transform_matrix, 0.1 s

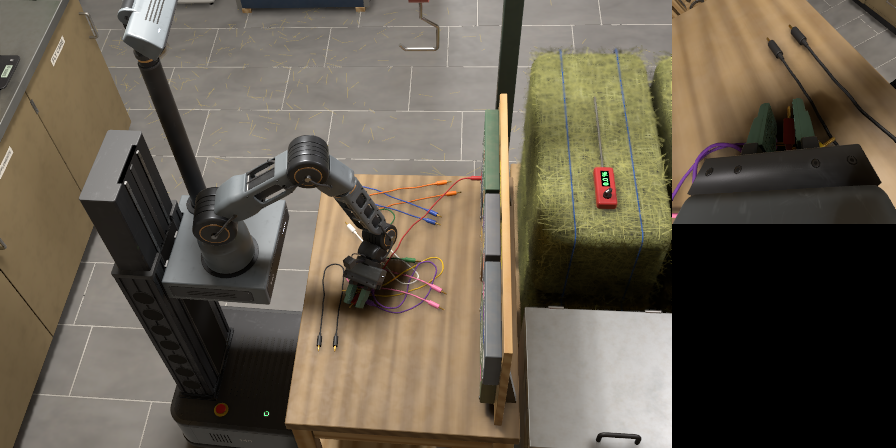R 407 -86 24, -29 -80 -53, -94 34 1, 24. Base. Camera 699 -1162 1812, -17 59 -79, 98 14 -10
matrix: -0.171 -0.940 -0.294 0.407 -0.498 0.341 -0.797 -0.086 0.850 0.010 -0.527 0.024; gripper: 0.024
base: 0.000 0.000 0.000

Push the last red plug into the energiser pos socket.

matrix: -0.166 -0.940 -0.299 0.407 -0.484 0.342 -0.805 -0.086 0.859 0.011 -0.512 0.022
